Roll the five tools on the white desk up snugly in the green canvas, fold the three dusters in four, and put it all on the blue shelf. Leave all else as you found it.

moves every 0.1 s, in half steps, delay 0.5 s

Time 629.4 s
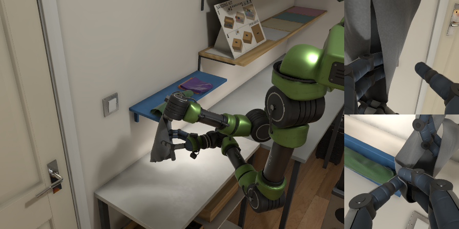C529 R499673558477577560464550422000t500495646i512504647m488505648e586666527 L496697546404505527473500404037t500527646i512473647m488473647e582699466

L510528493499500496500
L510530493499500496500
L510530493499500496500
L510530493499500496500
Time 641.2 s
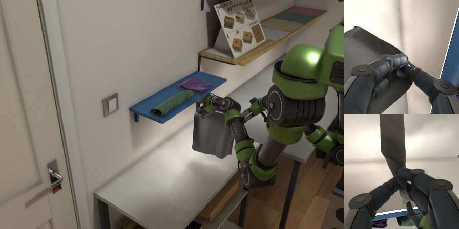C529 R580701596433571520461488409000t500495646i512504647m488504648e677697528 L536701614461574556455432558000t500506646i512498646m488496648e580693490

hold
hold
hold
hold
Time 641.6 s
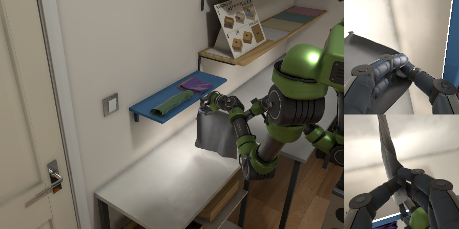C529 R581702596431570518455478413000t500495646i512504647m488504648e676697528 L540702623456571556464429561000t500506646i512498646m488496648e581691496

hold
R499500496 L499498496
R499500493 L497498494
hold
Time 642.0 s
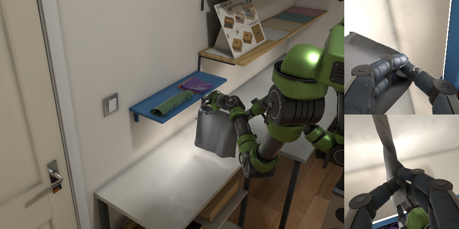C529 R581702596431570518455477414000t500495646i512504647m488504648e676697528 L540702624456570556465429561000t500506646i512498646m488496648e581690497

R500498494
hold
hold
hold
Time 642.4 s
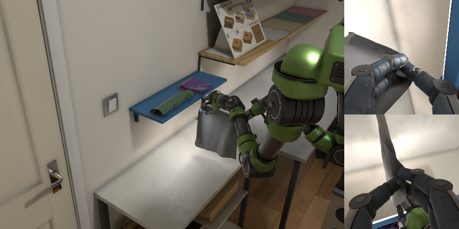C529 R581702595431570518455477414000t500495646i512504647m488504648e676697528 L540702624456570556465429561000t500506646i512498646m488496648e581690497

hold
hold
hold
hold
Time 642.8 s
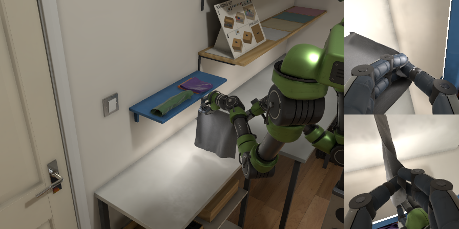C529 R581702595431570518455477414000t500495646i512504647m488504648e677697528 L540702624456570556465429561000t500506646i512498646m488496648e581690497

hold
hold
hold
hold
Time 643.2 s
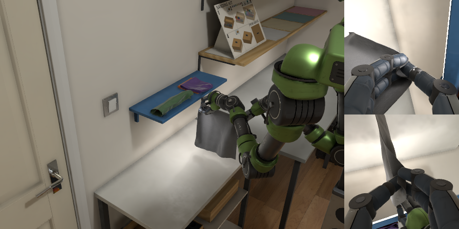C529 R581702595431570518455477414000t500495646i512504647m488504648e676697528 L540702624456570556465429561000t500506646i512498646m488496648e581690497

hold
hold
hold
R496506487499500501500 L494506491
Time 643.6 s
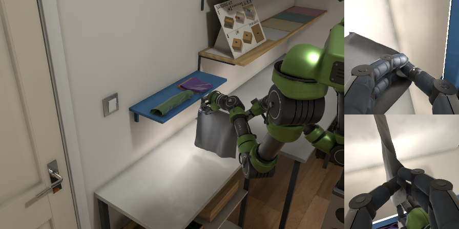C529 R581702595431570518455477414000t500495646i512504647m488504648e676697528 L540702624456570556465429561000t500506646i512498646m488496648e581690497

R490516479 L489516483
R485524467497500503500 L481524471501498499500
R481526463497500503500 L477526464501496496500
R477528456496500504500 L471526459503496492500
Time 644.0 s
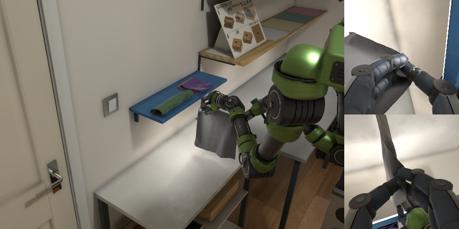C529 R581702595431570518455477414000t500495646i512504647m488504648e676697528 L540702624456570556465429561000t500506646i512498646m488496648e581690497

R472528451 L470526454502496490500
R470526449497500506500 L467526451502496490500
R468526450 L465524450502496490500
R467524449496498504500 L464524449502496490500
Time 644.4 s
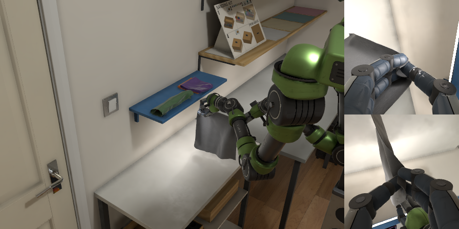C529 R579705592430570517455476414000t500495646i512504647m488504648e679696528 L538705621456570556464429561000t500506646i512498646m488496648e580692494

R467524449496498504500 L464524449502496490500
R467526451496498504500 L464524449502494490500
R468526450 L465526450502494490500
R470530451496498504500 L467528451502494487500
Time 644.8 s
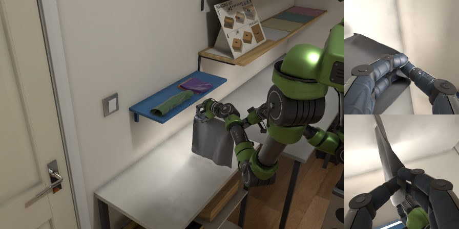C529 R574710584429568516456473414000t500495646i512504647m488504648e682696531 L533710614459572556459431559000t500506646i512498646m488496648e579694488

R471532453 L470532451502496487500
R474534453496498504500 L470532451502494487500
R474536453496498504500 L472536451502494487500
R474536453494498503500 L471536453502494487500
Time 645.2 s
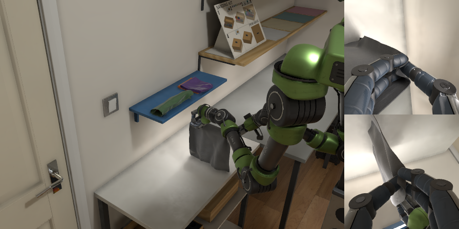C529 R569714577427567514457471415000t500495646i512504647m488504648e682696534 L527714606461574555454433558000t500506646i512498646m488496648e579696482

R475536454494498503500 L472538451500494486500
R475536454 L471536453499494487500
R475538454496496504500 L474536453499494487500
R475538454 L474538453500494489500
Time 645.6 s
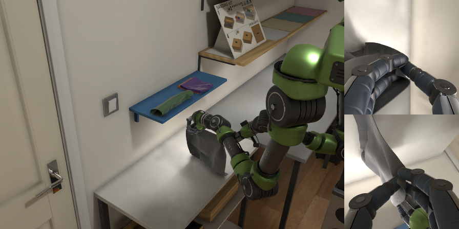C529 R564719570426566512458468415000t500495646i512504647m488504648e681696537 L523719599465576555448436556000t500506646i512498646m488496648e579697477

R478540454 L475538454502494487500
R480540453497498503500 L477540453502494487500
R481542454497498503500 L477540453502494487500
R481540454496498504500 L478540454500494489500
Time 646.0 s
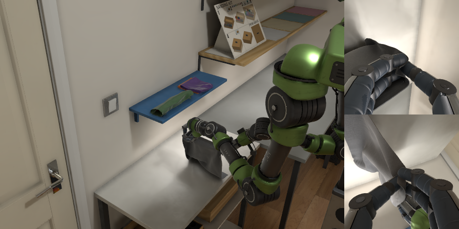C529 R560725563425565509459465415000t500495646i512504647m488504648e680697540 L519725591469578554441440554000t500506646i512498646m488496648e579698472

R481540454 L478540454500494489500
R482540456499498504500 L479540456500494489500
R482538459499498504500 L481536457500494489500
R486534463 L482532462499494490500
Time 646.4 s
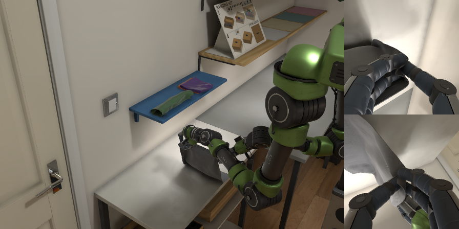C529 R556732556424564507461464415000t500495646i512504647m488504648e678697542 L515731584473580554436443552000t500506646i512498647m488496648e580699468

R489526469 L486528466500496492500
R493518479499498501500 L492518477
hold
L499502496
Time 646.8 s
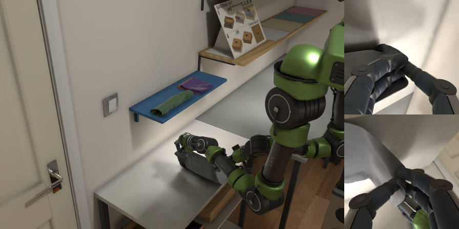C529 R553738549422563506462462416000t500495646i512504647m488504648e675698543 L512738578476581553431448550000t500506646i512498647m488496648e581699465

hold
hold
hold
hold
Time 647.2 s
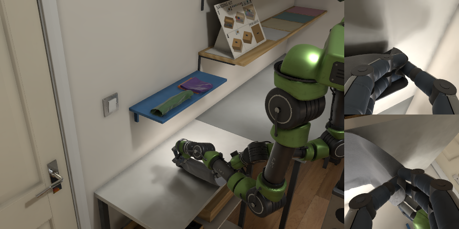C529 R551742545422562505463461416000t500495646i512504647m488504648e673698544 L510741573479582553428450549000t500506646i512497647m488496648e581699463

hold
R503498500 L501498501
hold
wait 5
R501500496 L500500497
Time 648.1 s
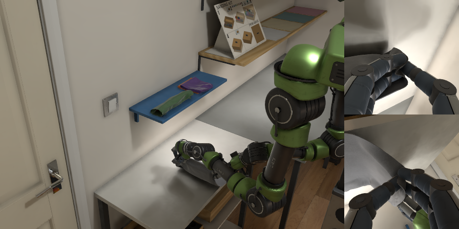C529 R551742546422562505464461416000t500495646i512504647m488504648e674698544 L510742573479582553428450549000t500506646i512497647m488496648e581699463

R497506489 L497506489499498499500
R493512479499500501500 L492512480499498496500
R488520470497500503500 L486520469499496493500
R485524462497498503500 L481524460500494492500
R482528456496498504500 L479528456500494492500
R481530454 L478530452499494490500
R481532452496498504500 L478530452499494490500
R480530453 L477530450499494490500
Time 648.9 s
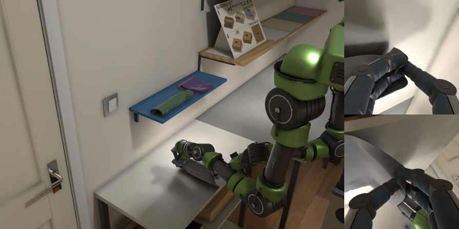C529 R551743544422562504464460416000t500495646i512504647m488504648e672698544 L509743572479583552427451548000t500506646i512497647m488496648e581699462

R478530452494498503500 L477528450499494490500
R478528452494498503500 L475528449499492490500
R477526450496498504500 L474526447499492487500
R477524450496498504500 L473524449497492486500
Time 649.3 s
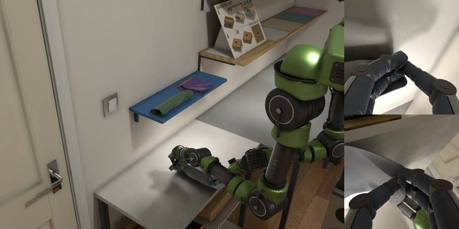C529 R548747538420561503465458416000t500495646i512504647m488504648e668699544 L506747565482584552423455546000t500506646i512497647m488496648e582700460

R477522450 L474520450497492486500
R477520453496498504500 L474518453497492486500
R479516459 L477516459497492489500
R484512466 L481514466497494491500
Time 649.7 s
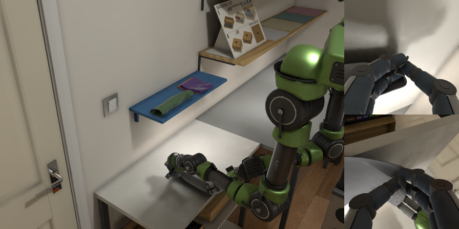C529 R544752530419559501466455417000t500495646i512504647m488504648e663700543 L502752558485585551420460544000t500506646i512497647m488496648e583700459

R490508476 L488508476
hold
hold
hold
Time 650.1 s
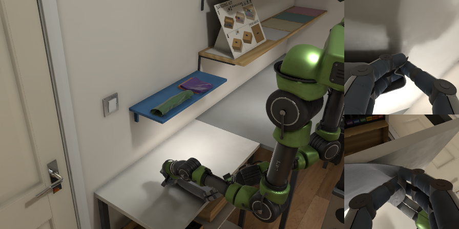C529 R540756523418558499468453418000t500495646i512504647m488504648e658700541 L498755550490586549415467541000t500506646i512497647m488496648e583700459

hold
hold
R508494506 L506494506
R513488513 L511488514500502503500
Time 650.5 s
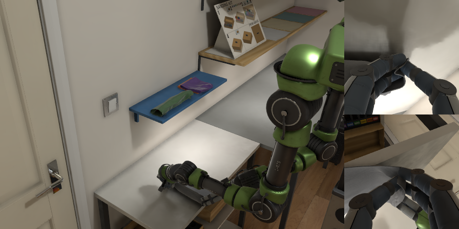C529 R538757519418557498469452418000t500495646i512504647m488504648e656700540 L496757546491587548413470539000t500506646i512497647m488496648e582700459

R519484520501502501500 L518484522498504507500
R522480526 L522480526497504508500
R526478530501504501500 L525478529497506508500
R528478532 L525478532496506510500
R529480533501504501500 L526478533496508510500
R529480533501504501500 L528482534494508511500
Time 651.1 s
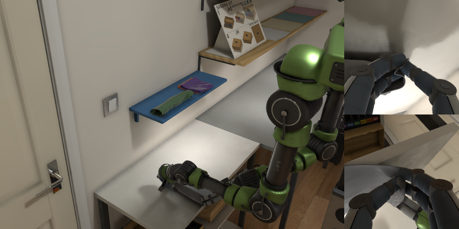C529 R539756520418557498469452418000t500495646i512504647m488504648e657700541 L497756547491587548414469540000t500506646i512497647m488496648e583700458

R531484537503506500500 L528482534496510513500
R531484537501506501500 L529484536496510513500
R531488537503506503500 L529488536496510513500
R531490534503506503500 L529490536494510511500
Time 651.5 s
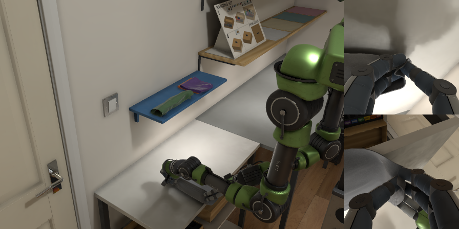C529 R542753525418557500468453418000t500495646i512504647m488504648e662700543 L500753551488588547416466543000t500506646i512497647m488496648e583700458

R532494536 L529494536494510511500
R531498537503506500500 L529498536493510513500
R531502537503506500500 L529502536493510513500
R529506536503506500500 L528504537493508513500
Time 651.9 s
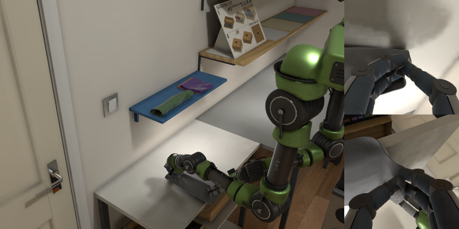C529 R547751531418557502466453419000t500495646i512504647m488504648e668699545 L504751557485588545421462548000t500506646i512497647m488496648e583700459

R531510534 L528510534494508511500
R529516533503504500500 L526516533494508511500
R526520530 L525522532493508510500
R525526529501504501500 L524526530493508510500
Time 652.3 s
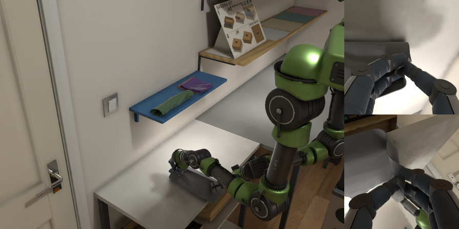C529 R551750536417556505464454419000t500495646i512504647m488504648e673698546 L508750563481589543426459554000t500506646i512498647m488496648e582700460

R524528527500504500500 L524528530493508510500
R524532527500504500500 L524530527496508510500
R525532526 L524530527494508508500
R525532526503504500500 L524532527494508508500
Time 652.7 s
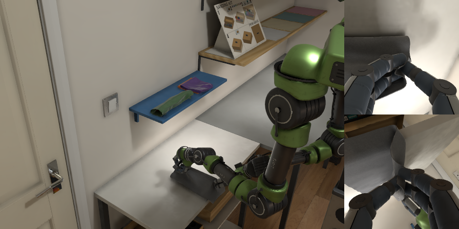C529 R555752542418556508462455419000t500495646i512504647m488504648e677697546 L512752568478589540432456558000t500506646i512498646m488496648e581699463

R522530526 L522530526494508508500
R521530524 L521530524494508506500
R518526522501502501500 L518526522496506504500
R517522517 L515522519496506504500
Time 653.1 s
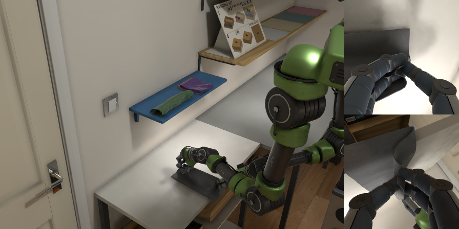C529 R559757547418556509460455420000t500495646i512504647m488504648e680697546 L516756573475589538436455563000t500506646i512498646m488496648e580699466

R513514510500502500500
L506508506
L504502501500500500500
hold
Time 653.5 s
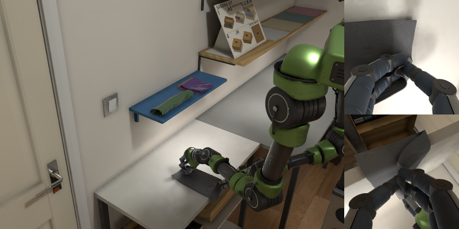C529 R562761551418556511459456420000t500495646i512504647m488504648e682696545 L519761577473589536441455567000t500506646i512498646m488496648e579699469

hold
hold
hold
R503498500t500513493 L497498503
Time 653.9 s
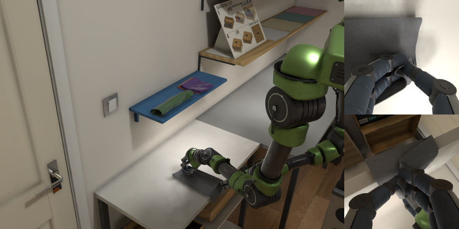C529 R564764553418556512459456420000t500495646i512504647m488504648e682696545 L520764579472589535443455569000t500506646i512498646m488496648e579698471

R504496501t500510495i500493496m500492496 L496496507t500491495i500505497m500508496
R507496504t500497498i500504499m500503498 L493494513t500503498i500494499m500496498
R508496503t500498499i500501499m500502499 L493492515t500501499i500495500m500497499
R508496503t500489500i500510500m500511499 L493492515t500511500i500486501m500488500
R508494503t500482500i500518500m500517499 L494492514t500506501i500492501m500493500
R508494503t500483499 L494494511t500513500i500487500m500486499
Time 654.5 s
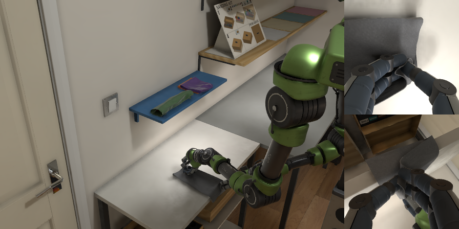C529 R564764553418556512458456420000t500495646i512504647m488504648e683696545 L520764579472589535443455569000t500506646i512498646m488496648e579698471

R508494503t500491500i500510500m500509500 L494494511t500511500i500489500m500488500
R507496502t500499500i500502500m500502500 L496496510m500491500
R508496503 L498494507
R513494507 L499490504
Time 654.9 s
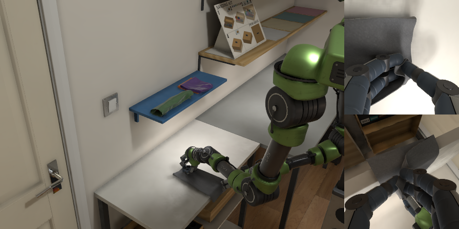C529 R565764554418556512458456421002t500489646i512509647m488509647e684696545 L519763582472589535443455569005t500511645i512490646m488490647e578698474

R521494513 L500482503
R527492516 L497474503
R532492519 L497466503
R535492519 L497460500
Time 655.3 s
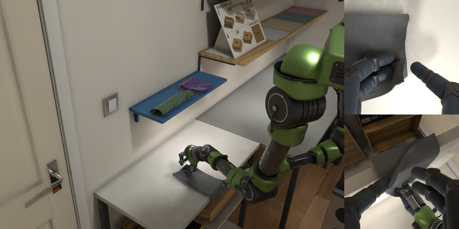C529 R566763554418556512458456420026t500478645i512521647m488521646e685695545 L518762584472589535443455569028t500523645i512478647m488478646e577697476

R534492520 L499456499
R531492517 L500454500
R527494516 L500456500
R518494510 L501468499
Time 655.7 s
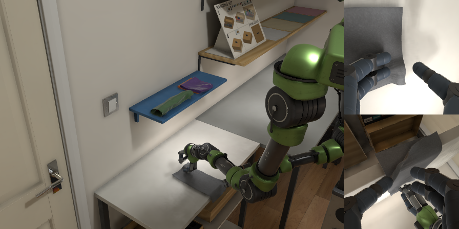C529 R569762557418556512458456421024t500479645i512520646m488520646e689694544 L518760584472589535443455569030t500524645i512477647m488477646e577697476

hold
hold
hold
hold
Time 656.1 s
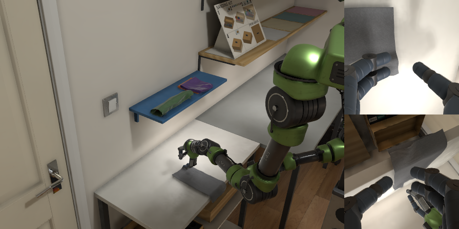C529 R574761560418556512458456420024t500479645i512520646m488520646e694692542 L517753585472589535443455569030t500524645i512477647m488477646e577698475

hold
hold
R503498497506496497500t500499500i500501500m500501500 L507496487503500500500t500501500i500499500m500499500
R503498497513492493500t500497500i500503500m500503500 L512496475504498501500t500503500i500496500m500496500
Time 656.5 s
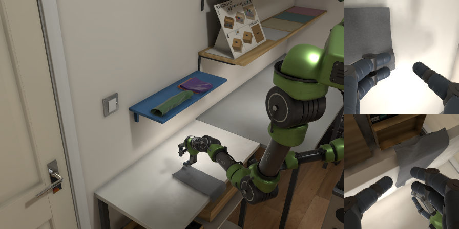C529 R576760561418556512458456420024t500479645i512520646m488520646e695692541 L517750585472589535443455569030t500524645i512477647m488477646e577698474

R504498496523486489500 L520494461507498502500
R504496496529480486500t500496500i500504500m500504500 L525494451508496500500t500504500i500496500m500496500
R504496496533478485500t500496500i500504500m500504500 L528494445510496502500t500503500i500497500m500497500
R504494496534476484500t500496500i500504500m500504500 L531494443510496502500t500504500i500496500m500496500
R504496496536476482500t500496500i500504500m500504500 L531494440510496502500t500503500m500496500
R504496496536476482500t500496500i500504500m500504500 L531494440511496500500t500504500i500496500m500496500
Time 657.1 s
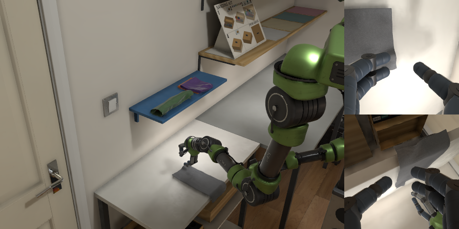C529 R576760561419557512460461417028t500477645i512522646m488522646e695692542 L519750582472589536442454568035t500526646i512475647m488475646e579698471

R504496496536476482500t500496500i500504500m500504500 L531494440511496500500t500504500i500496500m500496500
R501496496536476482500t500496500i500504500m500504500 L532496441511496500500t500504500i500496500
R499496496536476482500t500496500i500504500m500504500 L533498443510496502500t500504500i500496500m500496500
R496498496536476482500t500496500i500504500m500504500 L535502444508496500500t500504500i500496500m500496500
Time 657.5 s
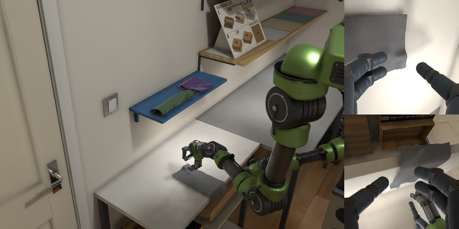C529 R577760560423562513469480407037t500472645i512527647m488527646e695692544 L523749574470587540441450564043t500530646i512471647m488471647e583700461

R493500496536476482500t500495500i500505500m500505500 L536504445508496500500t500504500i500496500m500495500
R490502496534476484500 L538504447511496500500t500504500i500496500
R489502494534476484500t500495500i500505500m500505500 L539506448511496500500t500504500i500495500m500495500
R489502494534476484500i500504500 L538506450511496500500t500504500
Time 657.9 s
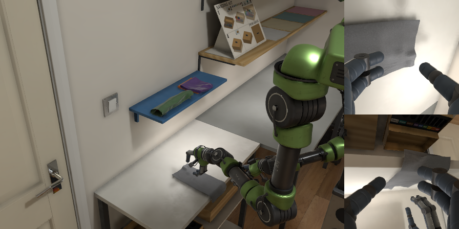C529 R577760560427567515480501402046t500468645i512531647m488531646e694692546 L528748565469584545440446560051t500535646i512467647m488467647e588700450

R489500494534476484500t500495500i500506500m500506500 L538508450510496502500t500505500i500495500m500495500
R489502494536476482500i500504500m500504500 L538510450510496502500
R489504494536476482500t500494500i500506500m500506500 L539512451511494500500t500505500i500495500m500495500
R489506494536476482500t500496500i500504500m500504500 L539516451511494500500
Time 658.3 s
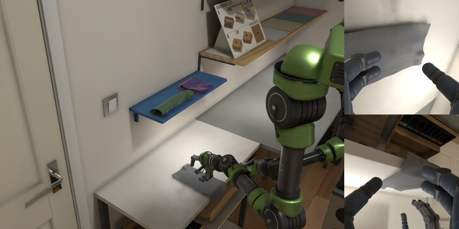C529 R576760560431570519494521402055t500463645i512536647m488536646e692693548 L534749557468581548439443555060t500539646i512462647m488462647e591698440

R489510494536476482500t500494500i500506500m500506500 L540522453511496500500t500504500i500495500m500495500
R489510494534476484500t500497500i500504500m500504500 L540526455511496500500t500504500i500496500m500496500
R489514494534476484500t500495500i500505500m500505500 L542530457511496500500t500504500i500496500m500496500
R490514493534476484500 L540532458510496502500t500504500i500496500m500496500
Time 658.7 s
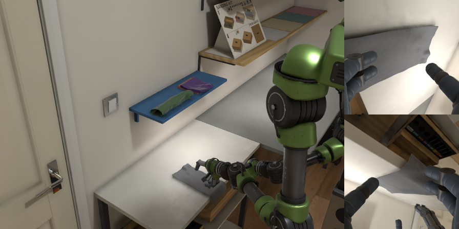C529 R574760559435572524509539408065t500458645i512541647m488541646e689694549 L539750549466579552438440551069t500544646i512458647m488458647e593696431

R487518493534476484500t500495500i500505500m500505500 L536536462510496502500t500504500i500496500m500496500
R487520493534476484500 L530544468508496500500t500504500i500496500m500496500
R486524494529480486500t500496500i500504500m500504500 L524550479508498500500i500497500m500497500
R485526496521484488500t500497500i500503500m500503500 L517556489506498500500t500502500i500497500m500497500
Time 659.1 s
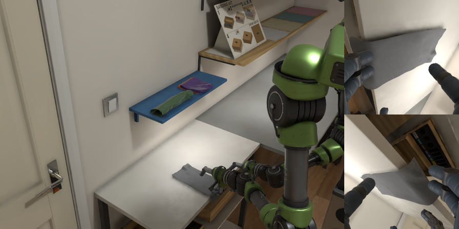C529 R572762558438573530525554419076t500453646i512546647m488546646e686695549 L546754542465575556437437545079t500548646i512453647m488453647e592694424

R483526497514488492500 L510556496506498500500
R484524498509492494500 L504552501t500501500
R492518500506496497500m500501500 L503538503
R496510499
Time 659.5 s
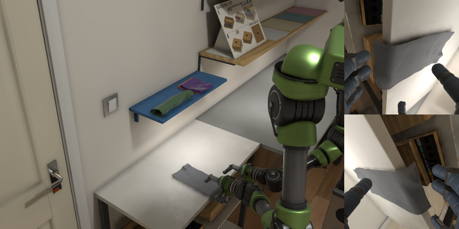C529 R570765557441572535539564434085t500448646i512551647m488550646e683696549 L551760537463572559436435541087t500553646i512449647m488449647e588693421

hold
hold
hold
R493506507t500497500i500503500m500503500 L491504503t500502500i500498500m500498500
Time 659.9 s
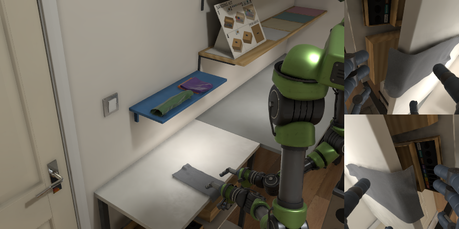C529 R568769557442572537545567441089t500446646i512552647m488552646e679697548 L552769537463571560436434538090t500554646i512447647m488447647e587694424

R486512514t500496500i500504500m500504500 L481508510t500503500i500497500m500497500
R476516521t500495500i500505500m500505500 L473510515
R470516526t500496500i500504500m500504500 L469510522
R466512528t500497500i500503500m500503500 L466506525
R464508529 L466504525
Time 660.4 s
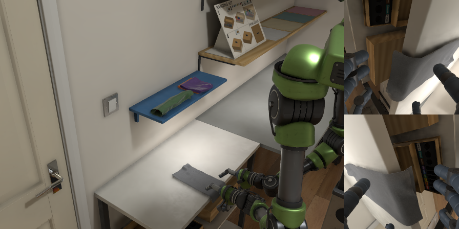C529 R568770557442572537545567441089t500446646i512552647m488553647e679697547 L552770537463571560436434538090t500554646i512447647m488447647e587695425

R466504528 L469502522
R468502525 L471500522
R474500519 L477500517
R480498514 L481500512
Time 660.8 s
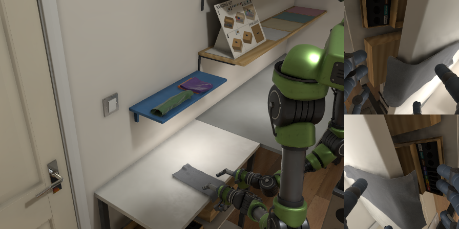C529 R564772560441572537545567441099t500441646i512557647m488558647e675698544 L548771540463571560436434538095t500556646i512445647m488445647e589696429

R489496508t500504500i500498500m500497500 L491496508t500496500i500502500m500503500
R497494503t500503500 L497494503t500498500
R503492497t500502500i500499500m500498500 L501492499t500497500
R507490493t500506500i500495500m500495500 L503490497t500498500i500502500m500503500
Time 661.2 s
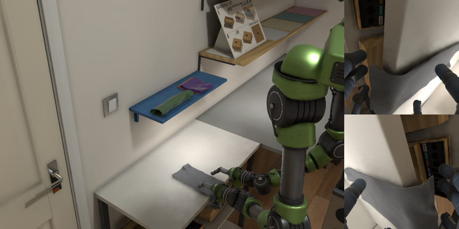C529 R558773564442572537545567441101t500440646i512558647m488558647e671699542 L543772543463571560436434539095t500557646i512445647m488444647e591697433

R511490489t500504500i500496500m500495500 L507490496i500501500m500502500
R513488487t500504500i500496500m500495500 L509490494t500494500i500504500m500505500
R514488486t500504500i500496500m500495500 L511490492t500496500i500504500
R514488486t500505500i500496500m500495500 L511488492t500496500i500504500m500505500
